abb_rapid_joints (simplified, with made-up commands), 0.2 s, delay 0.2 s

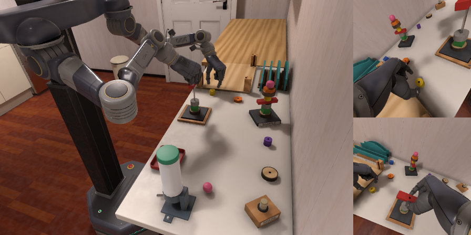R joints 10 77 -81 104 40 -83 99, 451 102 176, 1 38 -93, 100 -2 0, 9, tips 15 29 124, 15 60 126, 7 45 63, -10 42 56, -22 42 51. L joints 77 52 -74 91 74 -72 -19, 485 311 60, -8 -17 -98, -91 43 0, 29, tips 15 -16 124, 15 -77 125, 6 -44 74, -10 -41 66, -22 -39 59. Torso joints 600. Base. Camera 719 -700 609, -33 74 -59, 93 36 -8
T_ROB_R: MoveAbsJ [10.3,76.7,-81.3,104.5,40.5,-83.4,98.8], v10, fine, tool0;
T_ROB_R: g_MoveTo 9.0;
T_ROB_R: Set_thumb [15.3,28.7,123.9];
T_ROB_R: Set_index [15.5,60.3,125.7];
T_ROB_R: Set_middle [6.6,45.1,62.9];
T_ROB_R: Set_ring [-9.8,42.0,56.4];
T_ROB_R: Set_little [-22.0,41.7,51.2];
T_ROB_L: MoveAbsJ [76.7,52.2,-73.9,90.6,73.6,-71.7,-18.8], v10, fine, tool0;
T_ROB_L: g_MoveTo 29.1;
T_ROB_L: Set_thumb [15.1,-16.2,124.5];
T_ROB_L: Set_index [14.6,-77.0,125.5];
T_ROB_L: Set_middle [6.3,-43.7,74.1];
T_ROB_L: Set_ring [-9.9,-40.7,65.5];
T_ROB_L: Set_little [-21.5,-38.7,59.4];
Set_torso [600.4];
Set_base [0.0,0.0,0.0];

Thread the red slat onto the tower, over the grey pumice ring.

T_ROB_R: MoveAbsJ [11.1,73.5,-85.5,104.1,36.3,-80.2,100.2], v150, fine, tool0;
T_ROB_R: g_MoveTo 0.0;
T_ROB_R: Set_thumb [16.1,43.0,119.6];
T_ROB_R: Set_index [17.7,45.5,120.8];
T_ROB_R: Set_middle [6.6,44.5,63.5];
T_ROB_R: Set_ring [-9.9,41.8,56.4];
T_ROB_R: Set_little [-21.5,41.3,51.5];
T_ROB_L: MoveAbsJ [76.7,52.0,-74.0,90.4,73.5,-71.5,-19.0], v10, fine, tool0;
T_ROB_L: Set_thumb [15.2,-15.8,124.5];
T_ROB_L: Set_index [14.3,-77.2,125.5];
T_ROB_L: Set_middle [6.3,-43.8,73.4];
T_ROB_L: Set_ring [-10.0,-40.7,65.7];
T_ROB_L: Set_little [-21.1,-39.1,58.5];
Set_torso [601.6];
